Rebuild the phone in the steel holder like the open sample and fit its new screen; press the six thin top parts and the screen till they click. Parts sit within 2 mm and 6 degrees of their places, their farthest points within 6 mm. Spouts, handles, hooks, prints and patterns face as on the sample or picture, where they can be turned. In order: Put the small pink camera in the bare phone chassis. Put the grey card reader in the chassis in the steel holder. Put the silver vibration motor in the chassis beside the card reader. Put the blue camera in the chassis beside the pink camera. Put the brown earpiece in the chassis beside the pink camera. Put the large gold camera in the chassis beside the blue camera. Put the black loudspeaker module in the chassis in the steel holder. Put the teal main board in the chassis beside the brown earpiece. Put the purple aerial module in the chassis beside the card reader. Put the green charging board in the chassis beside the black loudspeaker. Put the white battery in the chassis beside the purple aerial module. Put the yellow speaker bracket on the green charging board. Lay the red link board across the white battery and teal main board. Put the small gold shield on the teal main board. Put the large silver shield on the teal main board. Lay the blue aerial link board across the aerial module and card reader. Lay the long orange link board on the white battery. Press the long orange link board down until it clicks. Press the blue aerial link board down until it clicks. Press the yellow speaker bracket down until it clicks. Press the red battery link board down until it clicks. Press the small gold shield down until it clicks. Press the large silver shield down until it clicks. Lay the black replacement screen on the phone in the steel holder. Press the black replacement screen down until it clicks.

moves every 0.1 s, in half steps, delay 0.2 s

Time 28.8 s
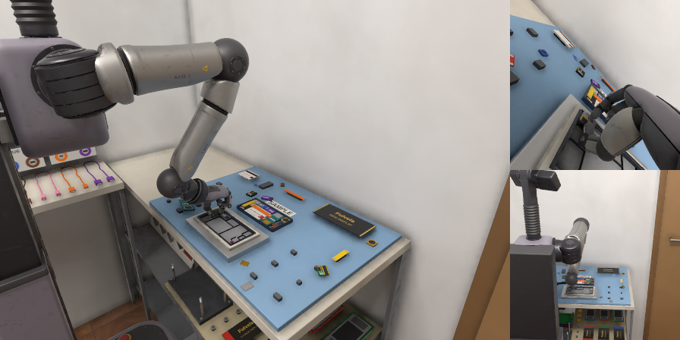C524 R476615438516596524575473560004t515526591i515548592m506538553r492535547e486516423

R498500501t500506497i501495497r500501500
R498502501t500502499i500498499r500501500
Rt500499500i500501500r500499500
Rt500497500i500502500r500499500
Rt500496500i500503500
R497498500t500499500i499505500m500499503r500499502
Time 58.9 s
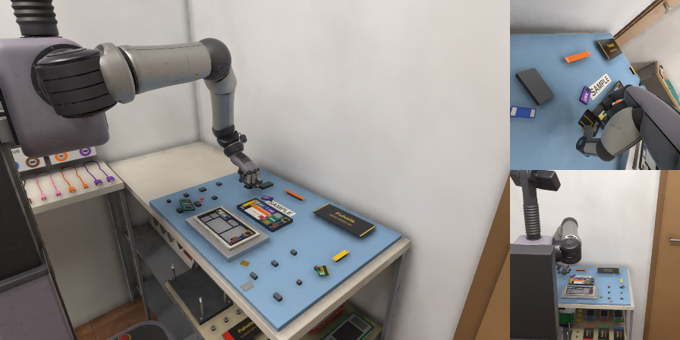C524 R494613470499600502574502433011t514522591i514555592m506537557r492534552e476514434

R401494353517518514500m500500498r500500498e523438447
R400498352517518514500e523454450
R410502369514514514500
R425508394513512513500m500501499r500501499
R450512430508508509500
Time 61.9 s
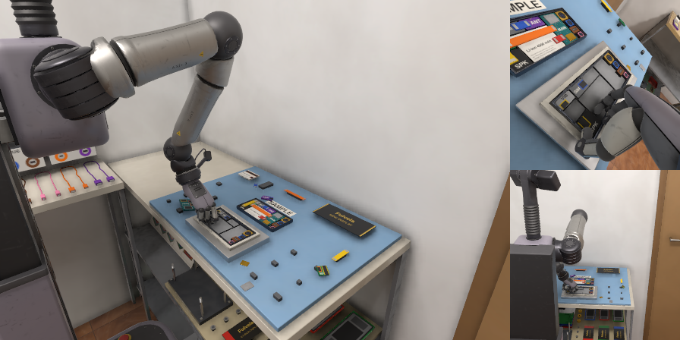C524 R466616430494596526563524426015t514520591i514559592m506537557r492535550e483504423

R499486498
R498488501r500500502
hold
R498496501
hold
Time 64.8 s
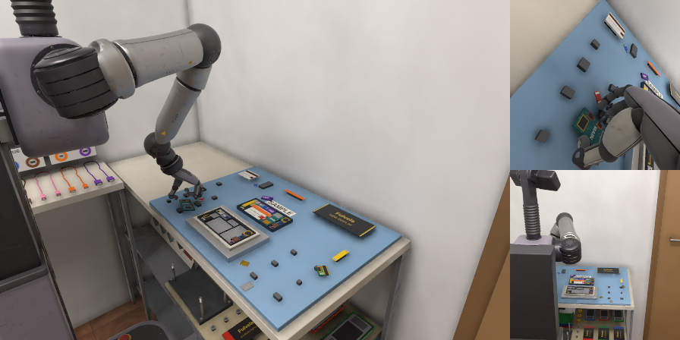C524 R446618460482598492590520539030t513510591i513569591m506537562r492534555e470509438

Ri501495500
Ri501495500
R499500498t500502500i500495500
Ri500495500
Rt500502500i500498500
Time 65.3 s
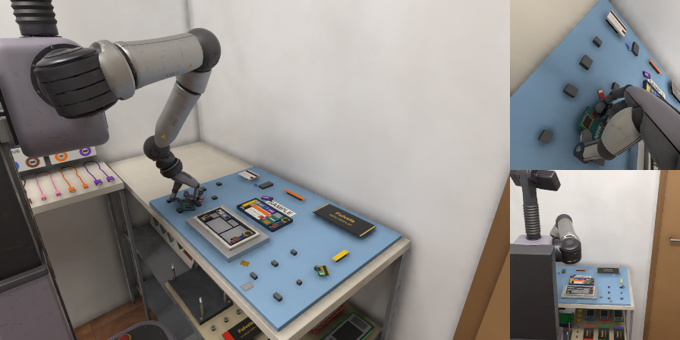C524 R445620460482598493590519539020t514516590i514561591m506537562r492534555e470511439

R499496498t500501499i500498499
R497480500t500504499i501495498m500500498r500500498
R498460501501498502500t500507498i501492497m500500497
R498450501501494502500r500500497
R500454500504484502500t501507498i501493498m500500497
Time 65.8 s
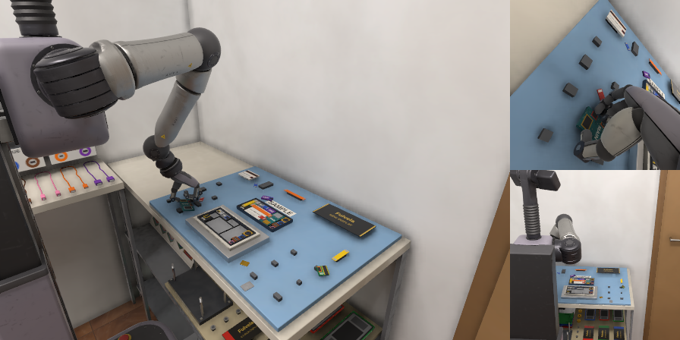C524 R445620459482598493590519539019t514517591i514559592m506537562r492534555e470510439

R500464500507460502500t501500501i500500502m499500503r500500502
R500478500507460502500t501501502i500498503
Rt500501502i500498503
Rt500503501i500496501
Rt500505500i501495500
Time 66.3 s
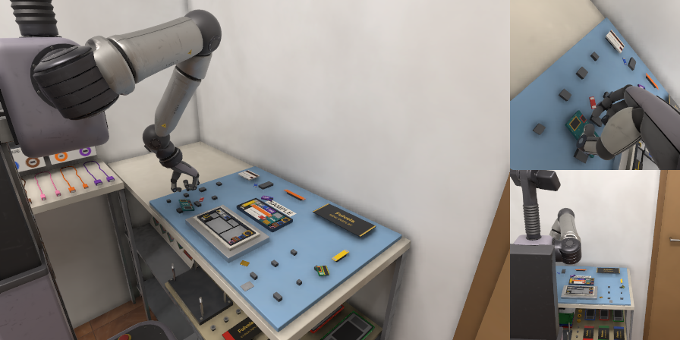C524 R445611459482598493583519553007t515524590i515551591m505536561r492534554e471501435

Rt500505500i501495500
Ri501495500
Rt500504499i500496499
R497498500500500497500t500493500i499512500
R497496500503500495500t498484500i497521500
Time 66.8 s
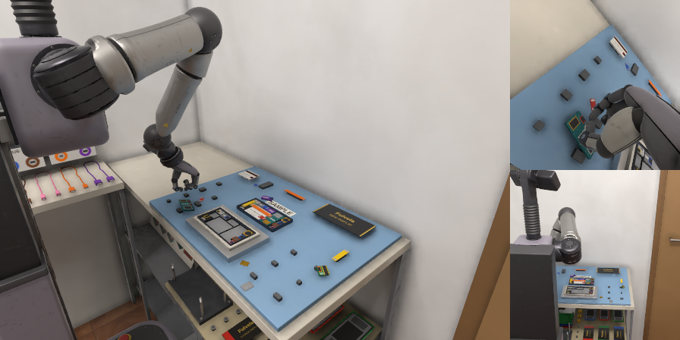C524 R445611459482598493580519557000t515529591i516545592m505537562r492534555e471501435

R497494500504500489500t498480501i497524500
R497494500507500484500t497485500
R496494498509500480500t499492500i499508499e480514519
R496494498511498475500e490526516
R496496498509498480500e495530512
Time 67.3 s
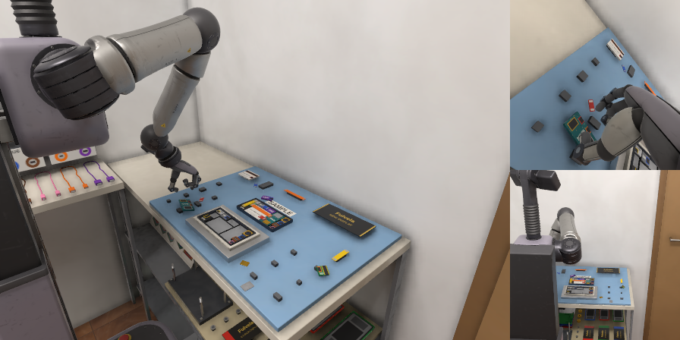C524 R445610459487599495581513558027t513512591i513567592m505537562r492534555e470501436

R497496500506500485500
R497498500
hold
R498500501500500500500
hold
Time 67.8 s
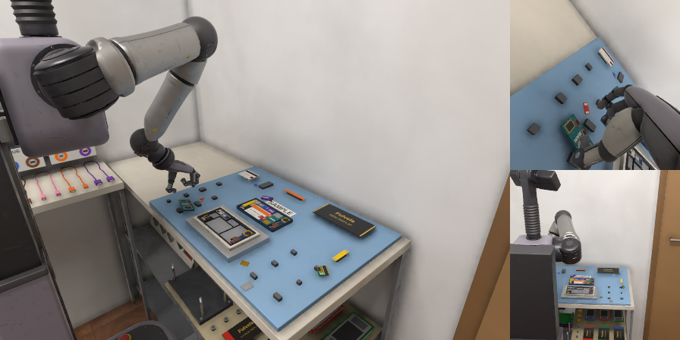C524 R445610459500600500581500558031t512509591i513570591m505537562r492534555e468505439

hold
R500498500500502503500
R500498500497506505500
R502504499495514512500
R503514500490522519500
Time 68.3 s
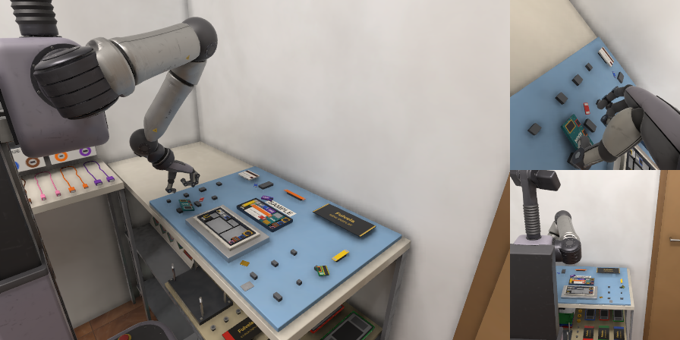C524 R445610459500600500581500558031t512509591i513570591m505537562r492534555e468505439

R503528500488528523500
R501538502486528524500
R501540502490520516500
R500534500493512511500
R499522498
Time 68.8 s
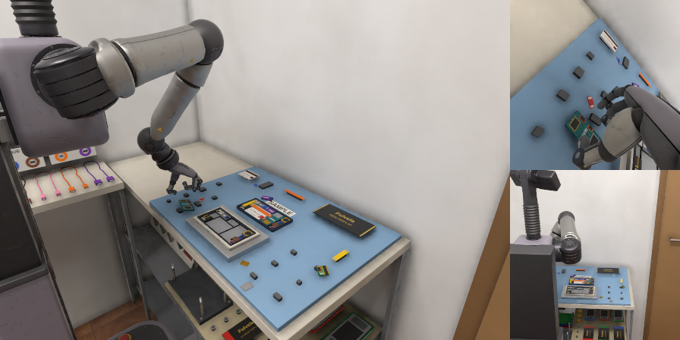C524 R445614459487599495588514545031t512509591i513570591m505537562r492534555e472507436

hold
hold
hold
R500500500
hold
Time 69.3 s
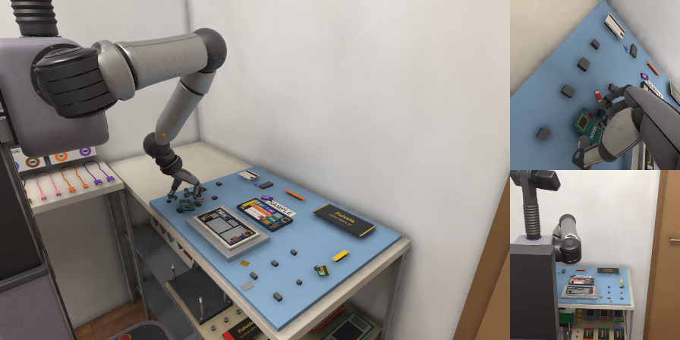C524 R445618459482598493590520540031t512509591i513570591m505537562r492534555e473511436

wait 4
R499506498t501504499i500495500
R497514500
R497514500498502501500
R497510500t501505500i501495500
Ri501495500
R499502498500500500500i500495500
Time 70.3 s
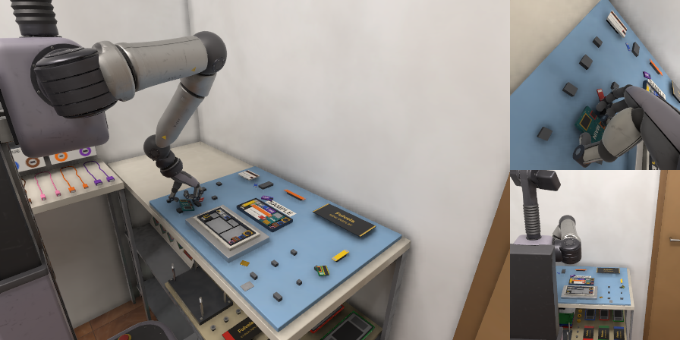C524 R445620459481598492590520540025t513513590i513565591m505537562r492534555e473512436

Rt500502500i500495500
Ri501495500
Rt499500500i500499500
R497496500t500501499i501497499m500500499
R497478500t500505498i501495497m501500497r500500498e506488492
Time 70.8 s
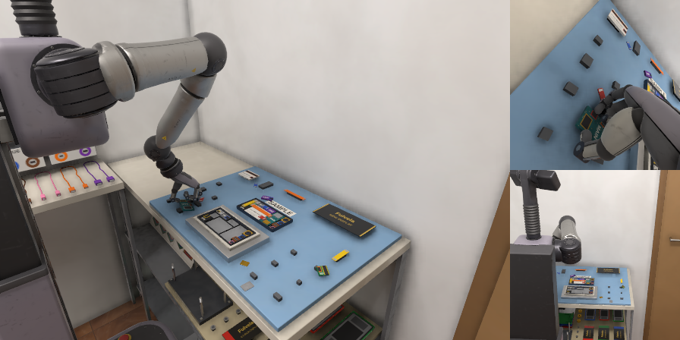C524 R445621459481598492590520539019t514516591i514559592m505537562r492534555e473513437

R498460501t500507498i501492497
R500450500503494500500m500500497r500500497
R500454500503482500500t500508498i501490497m500500497
R498462501508458504500r500500498
R498474501512432505500i502490496m500500497r500500498
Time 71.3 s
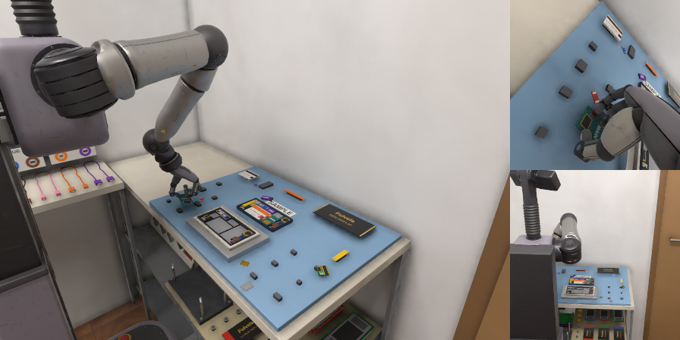C524 R445615459481598493589520541018t514517591i514559592m505537559r492534553e474509435

R500484500519404507500
R500492500522386511500m500500498r500500498
R500494497525376511500m500500498r500500498
R501496494525372511500e563508414
R512498480525370508500t501508497m500501498r500501498
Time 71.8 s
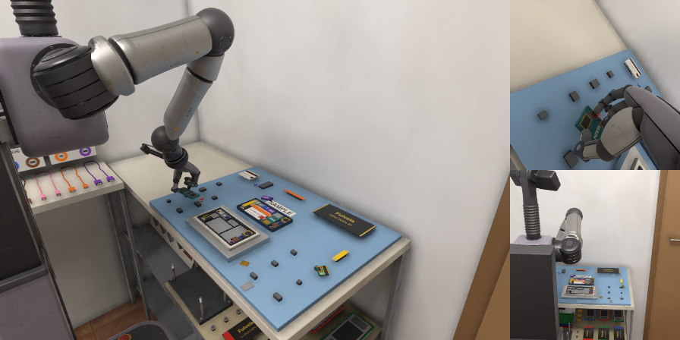C524 R445611460481598493551516585018t514517591i514559592m505537555r492534550e479502428

R528498459525372505500
R557500424524380501500
R584502391522392498500
R605502366516420492500r499501499
R612502353513448487500
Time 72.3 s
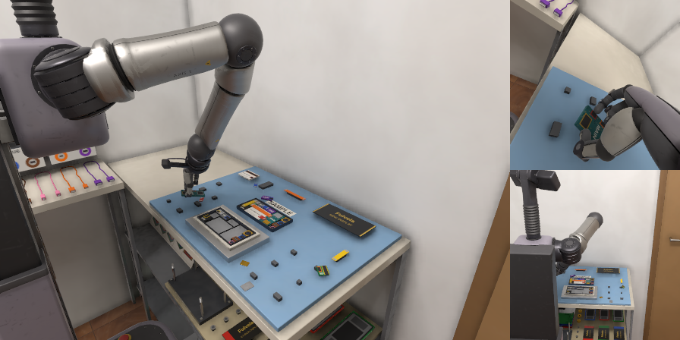C524 R450610452483598493464500593019t515517591i514559592m505538553r492535548e493506405

R612500350508472485500
R606500358504488486500
R592504376504496489500
R573510400502498490500
R549514434
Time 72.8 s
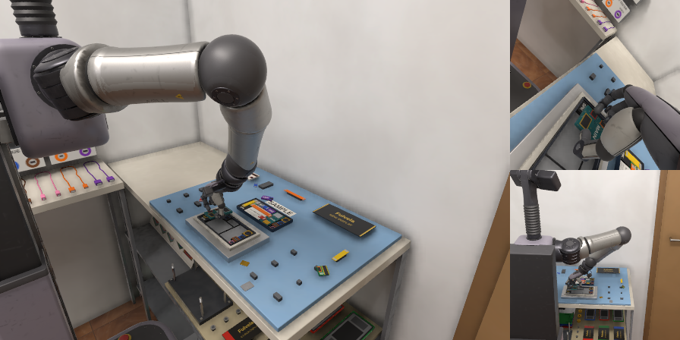C524 R473610423493600497437498578019t515517591i514559592m505538553r491536547e493514359

R527514464
R511510485
hold
hold
hold
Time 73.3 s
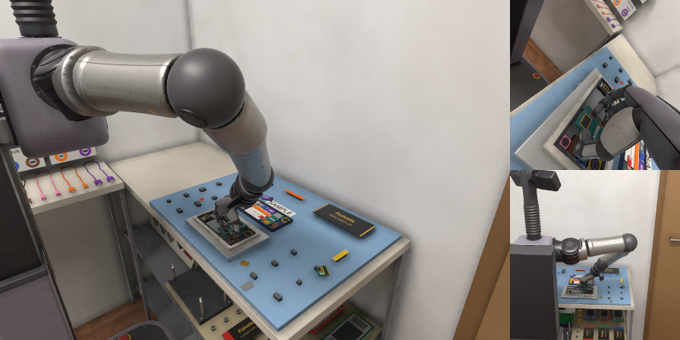C524 R482613411497600498437500577019t515517591i514559592m505538553r491536547e486518345

R498500504495502491500
R498502504493502485500e510474518
R497504505493500482500
R497506505493500485500
R497510503
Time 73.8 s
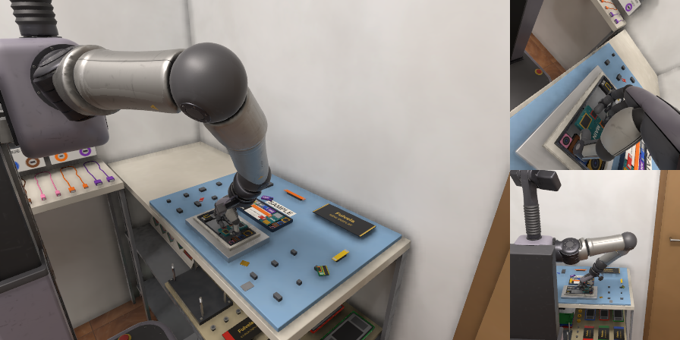C524 R482614411502600495437505578019t515517591i514559592m505538553r491536547e487516347

R498512501
R498512501
hold
R498504501
hold
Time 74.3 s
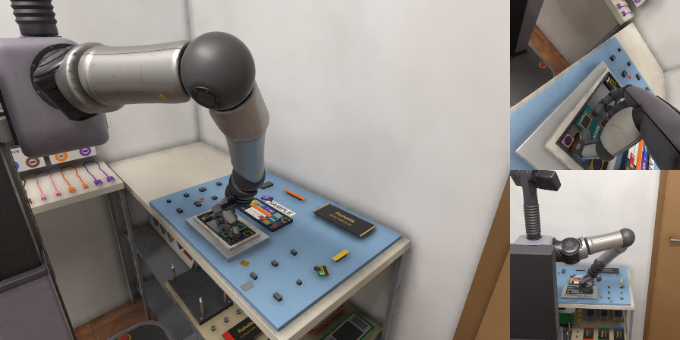C524 R482616412507600493438510578019t515517591i514559592m505538553r491536547e489513351

hold
hold
R498500501t500506498i501493498
Rt500502499i500497499
Rt500499500i500501500
R498500501t500497500i500502500
